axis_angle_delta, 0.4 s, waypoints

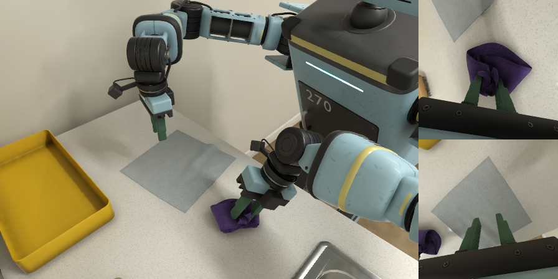R 542 -173 1025, 0 0 -100, -1 -100 0, 30. L 455 97 944, 43 -16 -89, -83 30 -46, 26. Base. Camera 694 385 1463, -36 -68 -64, -88 47 0

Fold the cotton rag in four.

right position: -0.3 -0.4 -0.2; rotation: 0.00 -0.01 -1.00 2.5; gripper: 3.3
left position: -2.1 0.8 1.2; rotation: 0.34 0.94 0.03 7.4
base: 0.0 0.0 0.0
